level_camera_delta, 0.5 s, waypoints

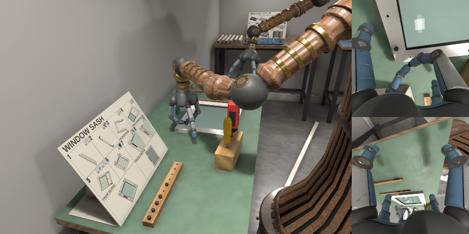R 401 574 1581, -19 94 -29, 21 -25 -95, 195, tips 0 -109 179, 110 0 179, 0 110 179, -110 0 179. L 8 604 1097, 0 100 0, 96 0 30, 7, tips 0 13 162, 121 0 175, 0 -14 163, -121 0 174. Base. Camera 653, -3 46 89, 100 6 0

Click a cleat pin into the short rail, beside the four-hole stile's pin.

R500500500i500500500m500500500r500500500 L502503501500500500493t500498499i500500500m500504497r500500500
